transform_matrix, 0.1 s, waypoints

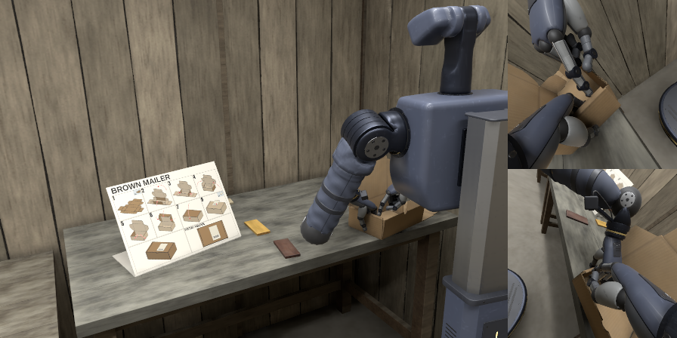R 381 -69 894, -3 -2 -100, 53 84 -4, 0, tips 33 78 95, 26 108 123, 6 40 63, -10 38 59, -22 37 55. L 442 19 824, -1 3 -100, -19 98 3, 4, tips 16 -44 122, 22 -64 125, 4 -61 123, -12 -58 119, -27 -62 109. Base. Camera -893 744 1522, 93 -22 -30, -24 -97 -4
right matrix: -0.844 0.535 -0.032 0.381 0.535 0.844 -0.022 -0.069 0.016 -0.036 -0.999 0.894; gripper: 0.000; thumb: 0.033 0.078 0.095; index: 0.026 0.108 0.123; middle: 0.006 0.040 0.063; ring: -0.010 0.038 0.059; little: -0.022 0.037 0.055
left matrix: -0.982 -0.186 -0.010 0.442 -0.187 0.982 0.027 0.019 0.005 0.028 -1.000 0.824; gripper: 0.004; thumb: 0.016 -0.044 0.122; index: 0.022 -0.064 0.125; middle: 0.004 -0.061 0.123; ring: -0.012 -0.058 0.119; little: -0.027 -0.062 0.109
base: 0.000 0.000 0.000

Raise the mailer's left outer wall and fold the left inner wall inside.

right matrix: -0.842 0.538 0.033 0.379 0.539 0.840 0.067 -0.072 0.008 0.074 -0.997 0.888; index: 0.028 0.109 0.122; middle: 0.005 0.040 0.063; ring: -0.010 0.037 0.059
left matrix: -0.983 -0.186 -0.004 0.442 -0.186 0.982 0.012 0.019 0.001 0.013 -1.000 0.826; gripper: 0.000; thumb: 0.018 -0.063 0.114; index: 0.021 -0.047 0.119; middle: 0.004 -0.055 0.120; ring: -0.012 -0.055 0.118
